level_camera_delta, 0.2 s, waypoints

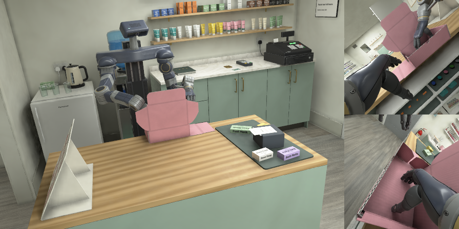R -121 679 1502, 2 100 -1, 98 -2 20, 85, tips 13 -5 124, 21 95 125, 4 94 124, -12 96 122, -28 97 106. L 42 619 1703, -4 90 -44, 3 44 90, 96, tips 15 11 123, 21 -104 125, 3 -105 126, -12 -106 122, -28 -104 103. Base. Camera 1555, -3 35 93, 100 8 0

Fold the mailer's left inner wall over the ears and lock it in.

R498512501501500500496t502505501i500500500m500500501r500501500l500500500 L518506518490507498500t500501500i500498500m500500500r500500500l500499500 B500500500
